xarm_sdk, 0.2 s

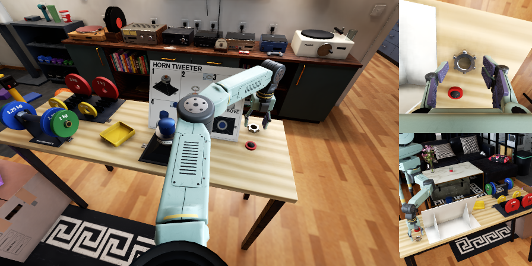R 721 -443 839, 0 0 -100, -35 -94 0, 72. Base. Camera 234 -24 1350, 69 -21 -70, -30 -96 0
arm.set_servo_cartesian([721.2, -443.4, 838.8, -179.8, -0.1, -20.3])
arm.set_gripper_position(509)
base.move(0.0, 0.0, 0.0)

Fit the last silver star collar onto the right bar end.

arm.set_servo_cartesian([721.2, -443.4, 822.8, -179.9, -0.1, -20.3])
arm.set_gripper_position(303)
base.move(0.0, 0.1, 0.0)
